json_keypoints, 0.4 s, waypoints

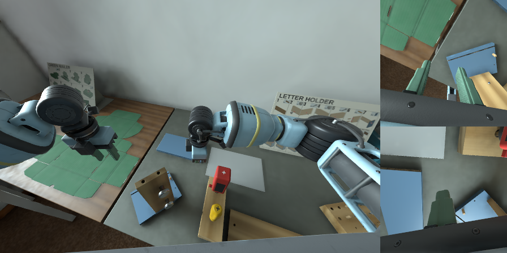R 455 -47 882, 0 1 -100, -100 5 0, 0. L 430 259 969, 0 -2 -100, -3 -100 2, 44. Base. Head -3 45. Camera 184 -4 1338, 71 -4 -70, -5 -100 0
{"right": {"points": [455.0, -48.1, 1001.8, 464.8, -47.2, 881.8, 444.8, -46.2, 881.9]}, "left": {"points": [430.0, 260.5, 1088.5, 429.3, 226.6, 969.1, 431.4, 290.5, 968.0]}, "base": [0.0, 0.0, 0.000], "head": [-0.052, 0.778]}

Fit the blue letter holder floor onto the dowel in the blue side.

{"right": {"points": [491.0, -61.3, 984.8, 514.0, -69.1, 863.5, 463.5, -36.8, 866.7]}, "left": {"points": [499.9, 215.4, 1041.4, 490.2, 151.4, 925.8, 505.7, 262.1, 917.5]}, "base": [0.0, 0.2, 0.000]}
